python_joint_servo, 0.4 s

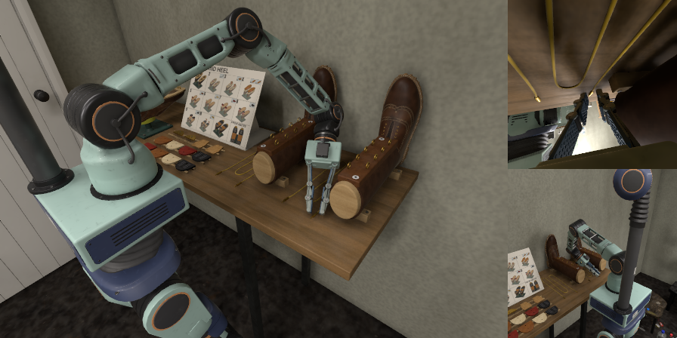R joints 3 71 -23 76 -11 77 -36, 378 -263 22, -73 -32 -61, 39 -92 1, 21. Torso joints 438. Base. Camera -147 -558 534, 60 59 -54, 66 -75 -8
arm.servo_j([0.052, 1.237, -0.408, 1.329, -0.197, 1.338, -0.627])
arm.gripper.move(0.021)
torso.move(0.438)
base.move(0.000, 0.000, 0.000)

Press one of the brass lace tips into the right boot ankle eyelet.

arm.servo_j([0.052, 1.231, -0.409, 1.343, -0.198, 1.328, -0.626])
